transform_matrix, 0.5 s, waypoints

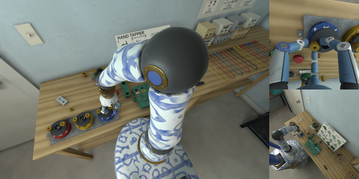R 331 145 77, 5 9 -99, 41 90 11, 33, tips 0 -24 146, 23 11 146, -20 13 146. Base. Head -22 55. Camera 7 124 676, 53 -21 -82, -37 -93 0
matrix: -0.910 0.412 0.054 0.331 0.415 0.905 0.094 0.145 -0.010 0.108 -0.994 0.077; gripper: 0.033; thumb: 0.000 -0.024 0.146; index: 0.023 0.011 0.146; middle: -0.020 0.013 0.146
base: 0.000 0.000 0.000
head: -0.382 0.959

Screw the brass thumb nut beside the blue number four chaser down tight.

matrix: -0.903 0.427 0.055 0.331 0.431 0.898 0.093 0.145 -0.009 0.108 -0.994 0.102; gripper: 0.027; thumb: 0.000 -0.023 0.145; index: 0.016 0.009 0.144; middle: -0.016 0.009 0.144
